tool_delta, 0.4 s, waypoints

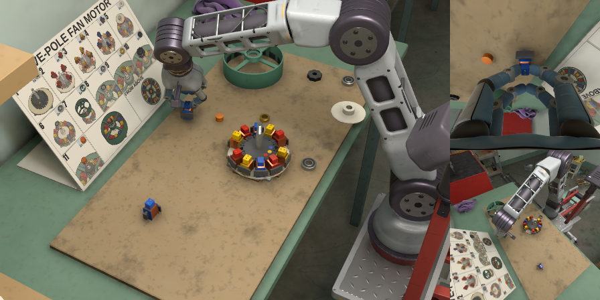R -102 932 1151, 6 91 40, -99 0 13, 9, tips 19 -12 147, 18 13 147, -18 7 144, -18 -5 144. Base. Camera 1005, -1 70 72, 100 1 0

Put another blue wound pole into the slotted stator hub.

R524453448521500549491t500511495i500485493m500493497r500507497 B500500500
